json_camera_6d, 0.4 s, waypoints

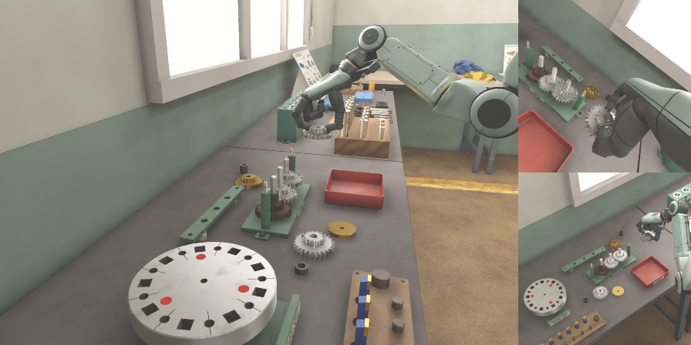R 155 -109 980, -5 96 29, -99 -7 8, 22, tips 22 27 130, 23 84 131, 8 54 76, -14 52 68. Base. Camera 395, -1 -93 -37
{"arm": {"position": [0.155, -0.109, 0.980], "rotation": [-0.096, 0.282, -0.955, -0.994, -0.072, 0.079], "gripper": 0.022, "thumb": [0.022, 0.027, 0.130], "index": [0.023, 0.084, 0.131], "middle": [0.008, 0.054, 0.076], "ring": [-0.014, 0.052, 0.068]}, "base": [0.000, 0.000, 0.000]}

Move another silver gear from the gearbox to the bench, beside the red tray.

{"arm": {"position": [0.176, -0.060, 1.036], "rotation": [-0.098, 0.286, -0.953, -0.994, -0.069, 0.081], "gripper": 0.007, "thumb": [0.024, 0.048, 0.122], "index": [0.026, 0.064, 0.121], "middle": [0.008, 0.054, 0.076], "ring": [-0.014, 0.051, 0.068]}, "base": [0.000, 0.000, 0.000]}
